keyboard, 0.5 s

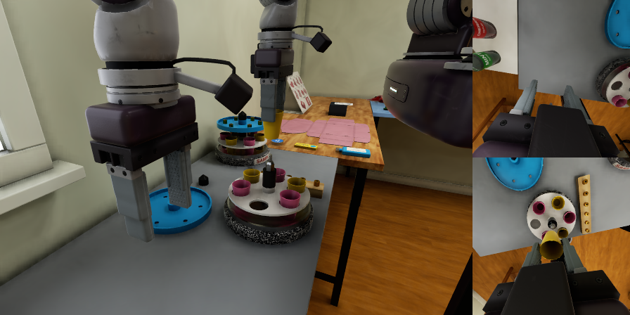R 76 107 510, 1 100 2, 46 -2 89, 44. L -85 159 232, 0 100 0, 43 0 90, 55. Base. Camera 370, 0 38 93, 100 1 0

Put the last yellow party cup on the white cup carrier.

R> a24 f83 s48 q2 x2
